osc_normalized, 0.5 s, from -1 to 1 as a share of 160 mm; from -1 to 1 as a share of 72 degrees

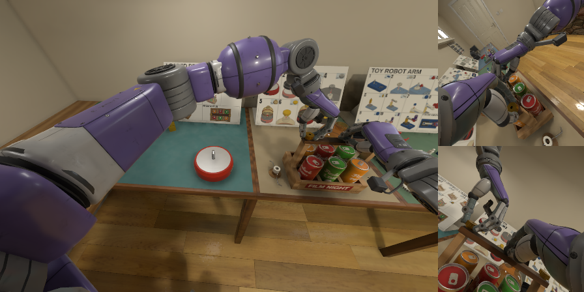R 644 -134 189, 63 28 -72, 66 31 69, 0, tips 16 52 121, 25 55 126, 6 55 126, -10 42 59. L 605 -33 198, 0 -1 -100, -33 95 -1, 18, tips 15 -30 124, 24 -63 125, 6 -62 125, -10 -42 56. Base. Head 29 44. Camera 173 41 477, 63 35 -69, 49 -87 0

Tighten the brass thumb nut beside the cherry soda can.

[0.000, 0.000, 0.000, 0.000, 0.000, 0.000, 1.00, 0.000, 0.000, 0.000, 0.000, 0.000, 0.000, 0.000, 0.000, 0.000, 0.000, 0.000, 0.000, -0.002, -0.001, 0.000, -0.005, 0.002, 0.007, 0.46, -0.005, 0.066, 0.010, 0.000, -0.043, 0.006, 0.000, -0.052, 0.006, 0.000, 0.000, 0.000, 0.000, 0.000, 0.000, 0.000, 0.000]
